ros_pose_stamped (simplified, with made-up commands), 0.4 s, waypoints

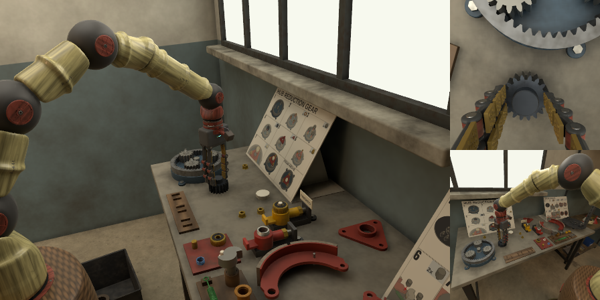R 700 94 853, -1 0 -100, 100 2 -1, 51. Camera 21 -829 1432, 57 73 -39, 76 -64 -8
pose: {position: {x: 0.7004, y: 0.0942, z: 0.8530}, orientation: {x: -0.698, y: -0.716, z: 0.005, w: 0.005}}
gripper: {position: 0.0508}

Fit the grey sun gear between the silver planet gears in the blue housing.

pose: {position: {x: 0.7015, y: 0.0937, z: 0.8537}, orientation: {x: -0.698, y: -0.716, z: 0.002, w: 0.004}}
gripper: {position: 0.0238}
